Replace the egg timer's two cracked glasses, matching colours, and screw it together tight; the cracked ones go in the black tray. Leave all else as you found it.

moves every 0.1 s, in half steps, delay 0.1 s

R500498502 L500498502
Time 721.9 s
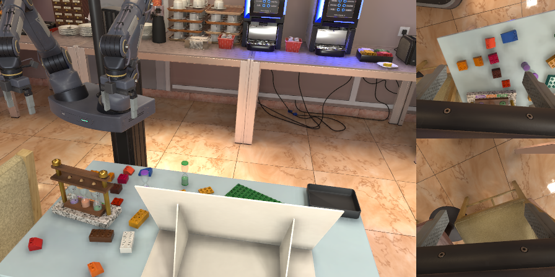C529 R332636540500600500588500453110e314549611 L430627518500600500588500453110e438542592

R500494502 L500494502
R500482502e500484500 L500482504e500484500
R500466504e500466500 L500464504e500466500
R498452504e500456500 L500450502e500456500
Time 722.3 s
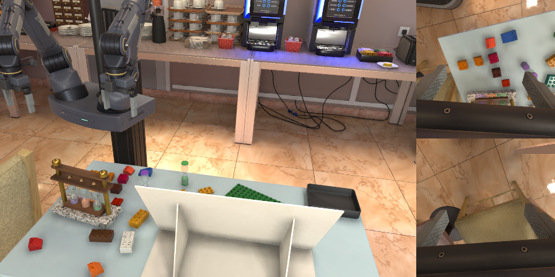C529 R332633540500600500588500453110e314548611 L430624518500600500588500453110e438541592

R498448502e500456502 L500446502e500456502
R500450502e500458502 L498450502e500458502
R500456502e500458500 L500456502e500458500
R500458504e500458498 L500458502e500458498
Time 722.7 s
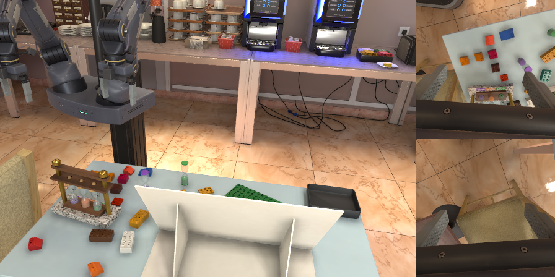C529 R332623540500600500588500453110e314538611 L430614518500600500588500453110e438532592

R500458502e500458498 L500458504e500458498
R500458502e500460500 L498458504e500458500
R498462502e500460498 L500462504e500458498
R498478504e500468496 L500476502e499466494
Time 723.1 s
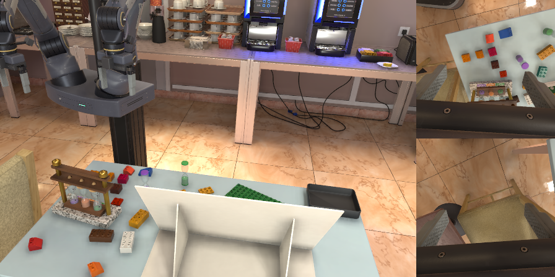C529 R332614540500600500588500453110e314529611 L430605518500600500588500453110e438523592

R500494504
hold
hold
hold
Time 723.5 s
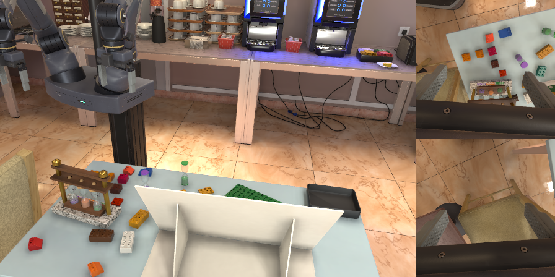C529 R332613540500600500588500453110e315525610 L430604518500600500588500453110e438518592

hold
B500502500
B500507500
B500515500
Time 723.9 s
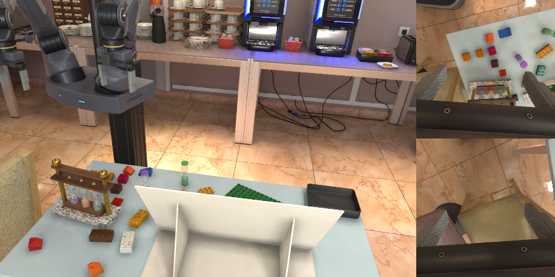C529 R332613540500600500588500453110e315525611 L430604518500600500588500453110e438519592

B500523500
B500531500
B500539501
B500546501
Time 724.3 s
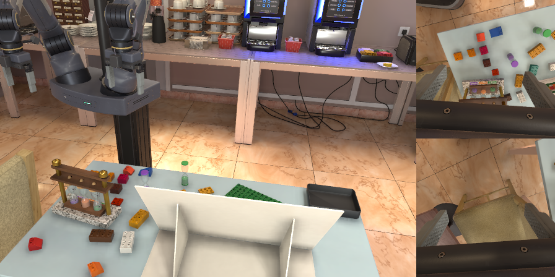C529 R340613536500600500588500453110e322525606 L438603514500600500588500453110e446519588

B500552501
B500557500
B500562500
R500498502 B500566501
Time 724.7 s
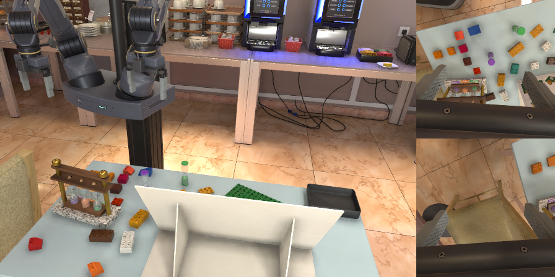C529 R362613524500600500588500453110e341525596 L460604502500600500588500453110e465519578

B500570501
B500573501
B500574501
B500574501
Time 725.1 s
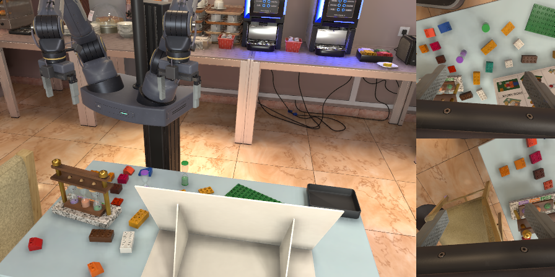C529 R385613512500600500588500453110e367525582 L483604490500600500588500453110e491519564

B500572501
B500572501
B500570501
B500567500
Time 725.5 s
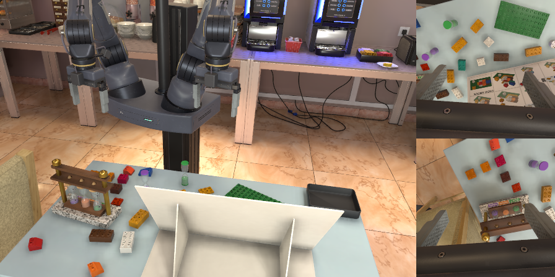C529 R416613495500600500589500453110e394525568 L514604475500600500589500453110e518518550

B500561500
B500556501
B500550501
B500546501
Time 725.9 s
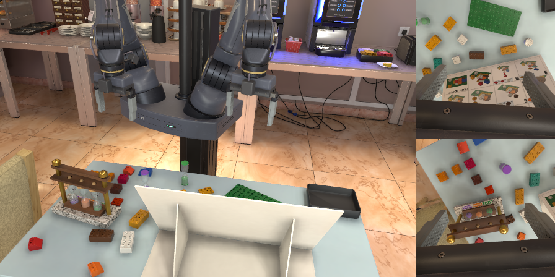C529 R438613484500600500589500454110e417525556 L536604463500600500589500454110e541518538

B500539500
B500531500
B500523500
B500514500
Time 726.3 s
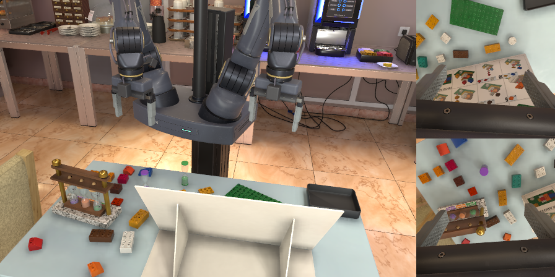C529 R452613476500600500589500454110e433525548 L550604456500600500589500454110e556518530

hold
hold
hold
hold
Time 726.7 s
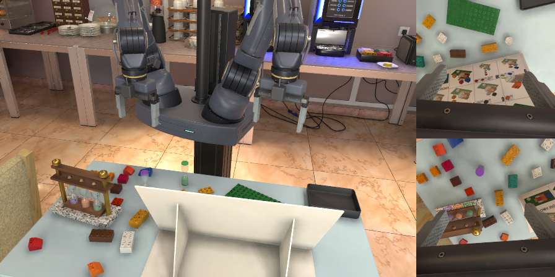C529 R454613475500600500589500454110e436525546 L552603455500600500589500454110e559518528

hold
hold
hold
hold
L500498502500482500500
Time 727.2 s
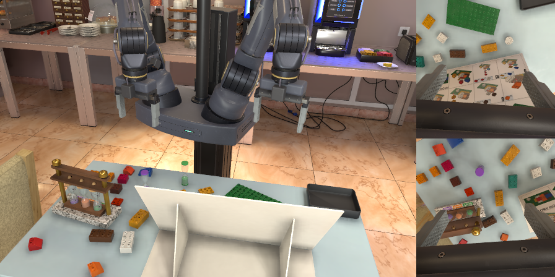C529 R454613475500600500589500454110e436525546 L552604455500600500589500454110e559519528

L500498502500462500500
L500498504500438500500
L500498504500422500500
L500498504500412500500
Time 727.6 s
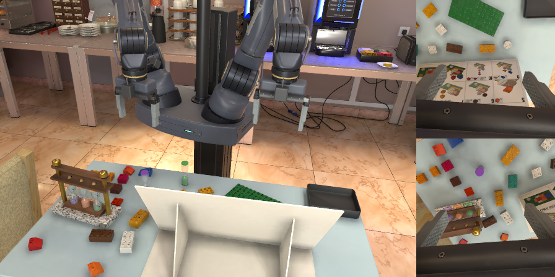C529 R454613475500600500589500454110e436525546 L552604455500600500597500477110e559519528

L498498502500414500500
L498498502498428498500
L500498502498450498500
L500498504500472500500
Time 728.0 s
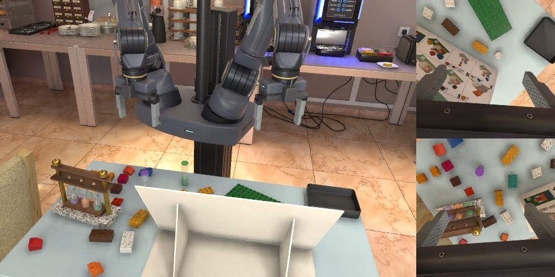C529 R454613475500600500589500454110e436525546 L552604455500600500593500535110e559519528

hold
hold
hold
hold
L498496504
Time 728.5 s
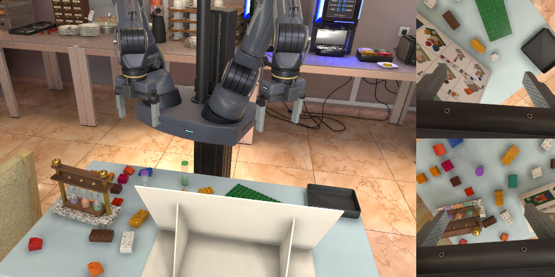C529 R454613475500600500589500454110e436525546 L552604455500600500588500547110e559519528

L497496506
hold
hold
hold
R490502501500512500460 L486502502500512500460
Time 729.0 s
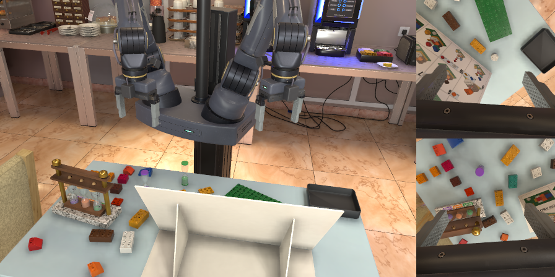C529 R454613475500600500589500454110e436525546 L552603455500600500588500547110e559518529

R480506500500524500460 L466508502500528500460
R466512498500538500460 L436516501500552500460
R458516497500548500500 L411522500500572500500
R450518495500558500500 L397526501500586500460
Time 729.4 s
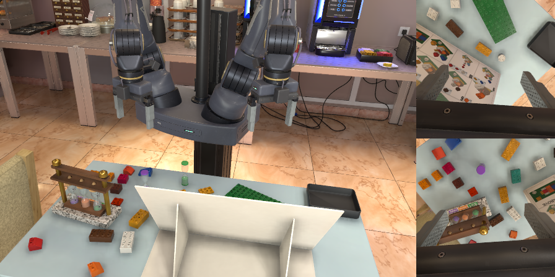C529 R451614475500600500583500444110e436526546 L547605455500600500594500534104e559519527

R444520494498564500460 L393528500500592500460
R442520494498568500460 L389528500500594500468
R440520493500570500468 L387528500500594502500
R440520493500570500500 L387528500500594502500
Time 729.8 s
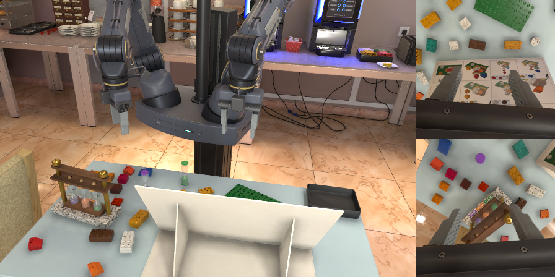C529 R441618473500600500551500414070e435527544 L526611454501600500596499472067e555520517

R442522494500568500500 L391528500500592502500
R442520494500568502500 L389528500498592500500
R442520494500566502500 L391528500498590500500
R442522494500568500500 L389530500500594500500
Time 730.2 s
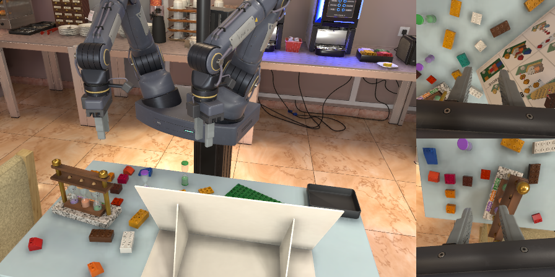C529 R427623471500600500497500400038e434529540 L500618453501600500550500413038e547523504

R442522494498570500500 L389530500500594502500
R442520494498568500500 L391528500500592502500
R442520494500568500500 L389528502500594500500
R442522494500566500500 L391528500500590500500
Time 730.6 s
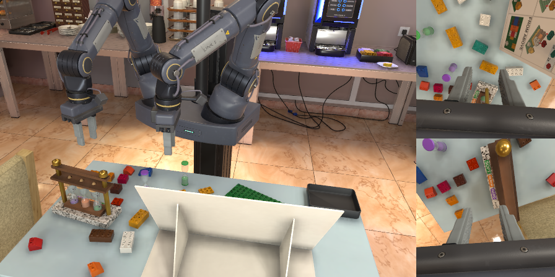C529 R415628469500600500448500414038e433532536 L476624453500600500483500402038e535531491

R444522494500568502500 L389530500500592502500
R444520494500568502500 L392528498500592502500
R447520492500566500500 L392528498500594500500
R448518494500562500500 L393528500500592500500
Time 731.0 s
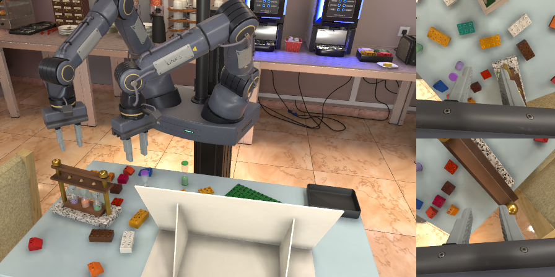C529 R403633467500600500414500449038e432538530 L453631452500600500426501433038e520542480

R454516495500556500500 L403526499498582502500
R464512496498544502500 L428518500498562502500
R474508497498530502500 L454512501500540502500
R490504501500516500500 L480504502500520502500
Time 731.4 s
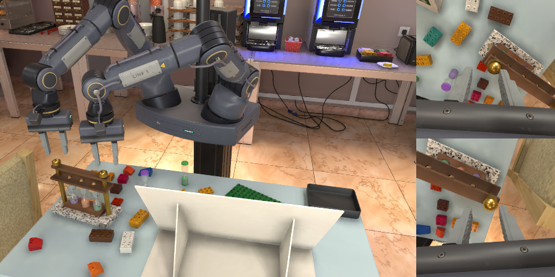C529 R393637465500600500401500487038e430543526 L433636452501600500401501486038e504555475

R498500502
hold
hold
hold
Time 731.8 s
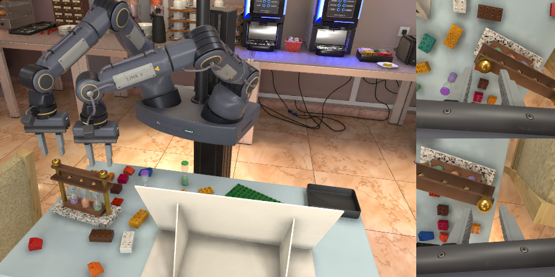C529 R391637465500600500400500495038e429544525 L430637452500600500400500495038e502556475

hold
R502498502 L504498500e501508494
R502496504
L504500500
R502498502
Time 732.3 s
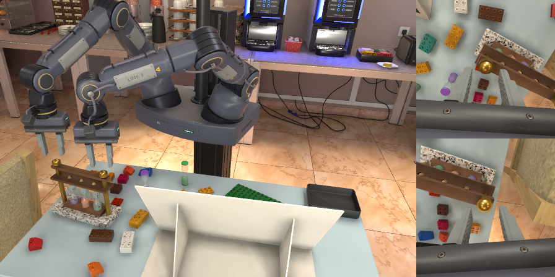C529 R391637465500600500400500494038e429544525 L431637451500600500400500494038e503557475

hold
L500498500
R502506502 L500506500
R504520500 L500520502
R504532500 L502532502
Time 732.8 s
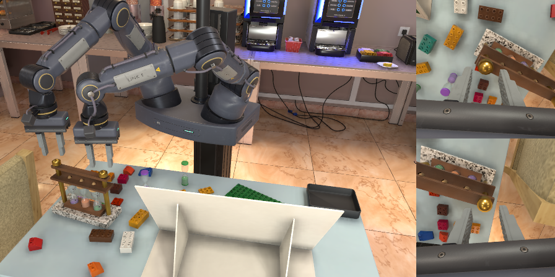C529 R391637465500600500400500494038e429544525 L431637451500600500400500494038e502557474

R502540500 L502540502
R502534502 L502534502
R502520502 L502520502
R502506502 L502506502
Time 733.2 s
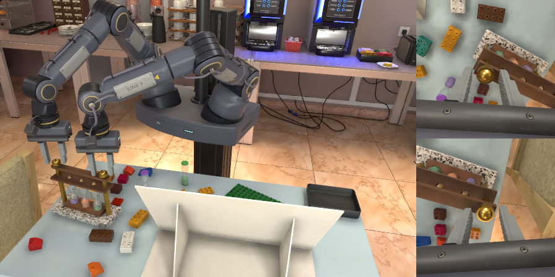C529 R392645465500600500400500494038e429547523 L430645451500600500400500494038e501560473

hold
hold
R502498502500500500462 L500498500500500500462
hold
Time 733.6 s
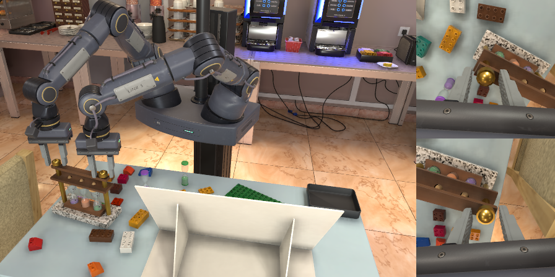C529 R392646465500600500400500494038e429548522 L431646451500600500400500494038e501561473

hold
hold
L502498502
hold
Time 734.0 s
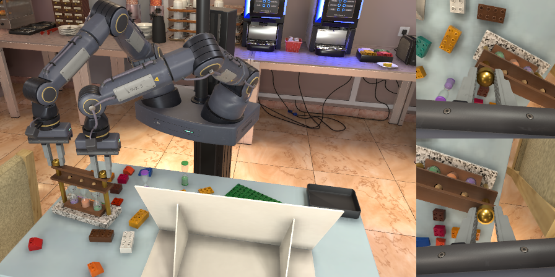C529 R392646465500600500400500494023e429548522 L430646451500600500400500494023e501561473

R502498500500494500500 L502498502500494500500
R502498500498470500500 L502498502500470500500
R502498500498440500500 L500498502500442500500
R502498502500412500500 L500498502500412500500
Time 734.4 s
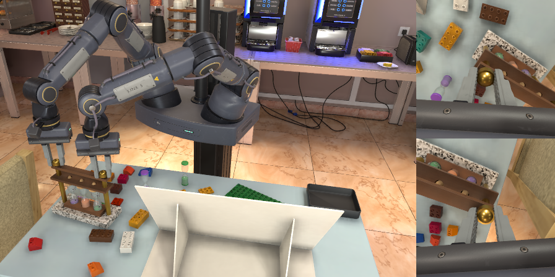C529 R392646465500600500402500480023e428547523 L430646451500600500402500480023e501560473

R502498502500396500500 L500498502498394500500
R502498500500386500500 L500498502498386500500
R502498500500386500500 L500498502498388500500
R502498502500386500500 L500498502498386500500e486490515
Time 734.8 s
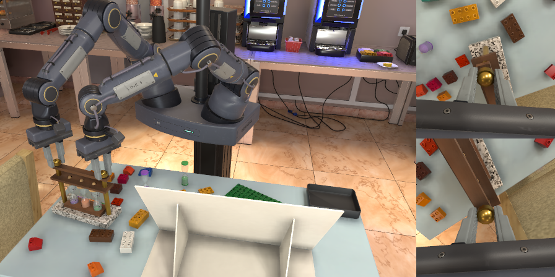C529 R392646465500600500443500418023e422546525 L431646451500600500443500418023e499557477

R502498502500386500500 L500498502498386500500
R502498502500386500500 L500498500498386500500
R502498502500386500500 L500498500498386500500
R502498502500384500500 L500498500498384500500
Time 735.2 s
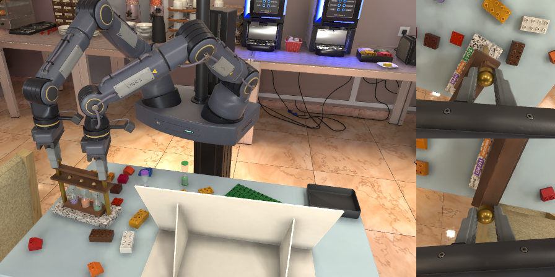C529 R392646465500600500521500402023e416546528 L431646451500600500521500402023e496554480

R502498502500384500500 L500498500498384500500
R502498502500386500500 L500498500498386500500
R502498502500384500500 L500498500500384500500
R502498502500384500500 L500498500500384500500
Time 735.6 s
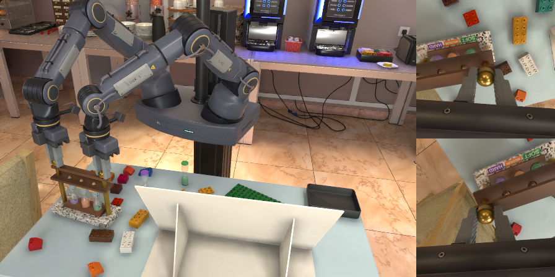C529 R392646465500600500581500442023e409547531 L431646452500600500581500441023e492551485

R502498502500386500500 L500498500500386498500
R502498502500386500500 L500498498500384498500
R502498502500386500500 L502498500500384500500
R502498502500384500500 L502498500500384500500
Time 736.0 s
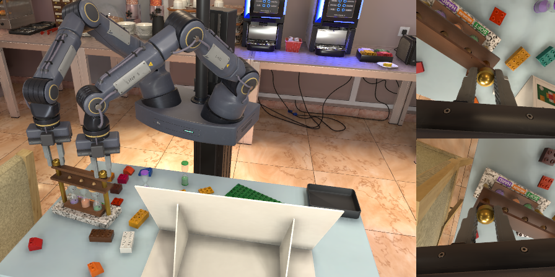C529 R392646465500600500595500531023e403549533 L430646451500600500595500532023e488549490

R502498502500386500500 L502498502500386498500e480502518
R502498502500384500500 L502498502500384500500
R500498502500388500500 L502498502500388500500
R500498502500386500500 L504498502500386500500
